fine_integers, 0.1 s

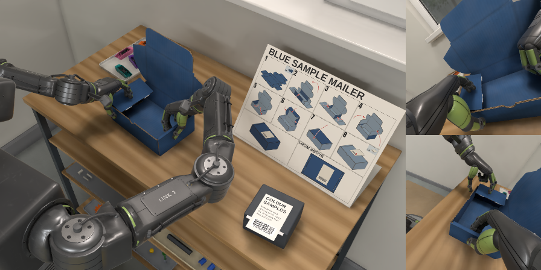R 534 -59 52, -31 5 -95, 16 99 0, 4, tips 15 37 124, 22 56 122, 6 56 121, -10 43 54, -22 41 51. L 531 135 77, 26 -9 -96, -96 -9 -25, 69, tips 15 -5 124, 24 -88 126, 7 -90 125, -10 -40 66, -21 -39 60. Base. Camera -162 -612 999, 57 37 -73, 54 -84 0
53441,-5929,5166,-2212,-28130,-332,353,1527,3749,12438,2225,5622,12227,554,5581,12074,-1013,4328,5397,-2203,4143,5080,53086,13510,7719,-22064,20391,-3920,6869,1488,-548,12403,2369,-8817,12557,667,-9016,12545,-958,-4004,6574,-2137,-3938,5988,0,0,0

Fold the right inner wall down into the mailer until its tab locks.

53272,-6264,3847,-2656,-29089,-372,0,2162,8040,9849,2116,4587,11724,557,4756,11727,-999,4267,5673,-2141,4140,5097,53061,13439,6943,-22251,20526,-3677,5329,1484,-539,12399,2362,-8789,12552,467,-8016,12445,-961,-4008,6495,-2120,-3940,6000,-6,-6,0
